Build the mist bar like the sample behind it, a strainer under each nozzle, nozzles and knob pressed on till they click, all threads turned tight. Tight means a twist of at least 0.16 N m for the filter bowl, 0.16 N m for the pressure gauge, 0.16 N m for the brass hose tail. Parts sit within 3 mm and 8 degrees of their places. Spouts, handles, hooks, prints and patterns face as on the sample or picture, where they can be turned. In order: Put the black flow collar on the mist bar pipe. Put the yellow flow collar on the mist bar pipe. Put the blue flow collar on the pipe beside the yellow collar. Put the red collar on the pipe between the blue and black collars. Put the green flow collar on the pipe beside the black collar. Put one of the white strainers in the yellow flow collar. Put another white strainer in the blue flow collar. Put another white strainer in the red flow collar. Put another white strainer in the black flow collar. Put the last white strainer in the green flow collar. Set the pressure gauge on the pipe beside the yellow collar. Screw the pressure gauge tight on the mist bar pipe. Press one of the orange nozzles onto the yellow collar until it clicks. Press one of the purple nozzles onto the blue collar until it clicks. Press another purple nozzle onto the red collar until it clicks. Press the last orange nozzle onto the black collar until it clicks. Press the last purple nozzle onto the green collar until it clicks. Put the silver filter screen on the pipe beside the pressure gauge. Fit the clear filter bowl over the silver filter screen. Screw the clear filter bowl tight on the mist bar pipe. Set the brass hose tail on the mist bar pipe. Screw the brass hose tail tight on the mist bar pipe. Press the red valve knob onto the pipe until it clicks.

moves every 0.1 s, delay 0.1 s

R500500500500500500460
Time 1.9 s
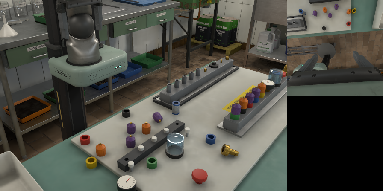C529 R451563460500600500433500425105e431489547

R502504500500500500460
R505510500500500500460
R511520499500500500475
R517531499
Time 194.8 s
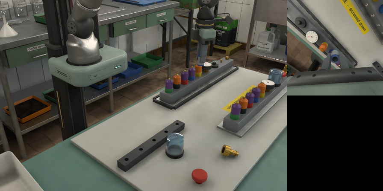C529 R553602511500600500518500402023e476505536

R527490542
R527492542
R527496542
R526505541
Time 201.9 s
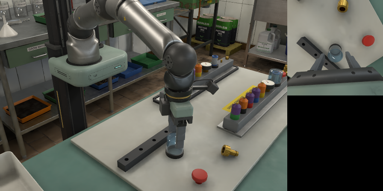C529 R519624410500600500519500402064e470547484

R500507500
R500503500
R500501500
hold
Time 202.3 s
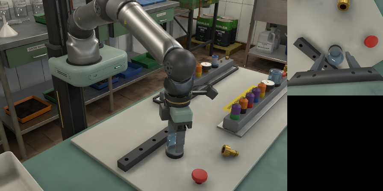C529 R519626410500600500519500402064e470548484

hold
R500500500500500500460
R500500500500500500460
R500500500500500500460
R500500500500500500490
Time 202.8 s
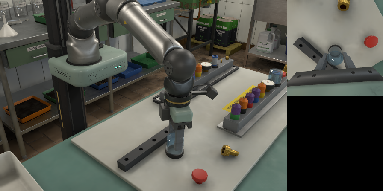C529 R519626410500600500519500402047e470547484

R500500500500500500490
R500500500500500500490
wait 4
R500492500
R501483502
R505475511500498500500
R510471523500495500500
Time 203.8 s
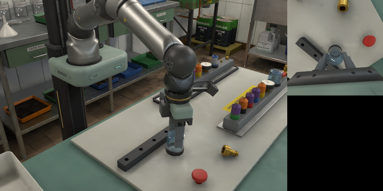C529 R520620412501600500520500402047e470543486

R514475535500490500500
R518484542500485500500
R519490544500483501500
R519492544500483501500
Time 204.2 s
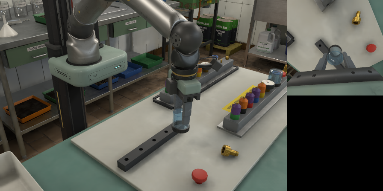C529 R527611429500600499539499408047e470528496

R519493544501482500500
R519493544501482500500
R518493544500482500500
R519493543500482500500
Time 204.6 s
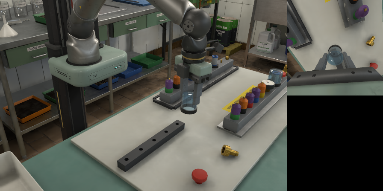C529 R535608449500600499563499422047e470519505

R519493543500483500500
R519493543500483500500
R518493544500482500500
R518493543501482500500
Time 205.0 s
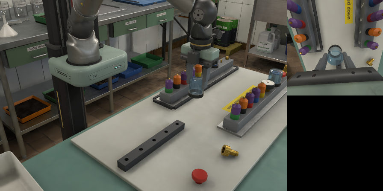C529 R542606466500600499580499439047e471514513

R519493543501482500500
R519493544500482500500
R518493544500482500500
R519492543500483500500
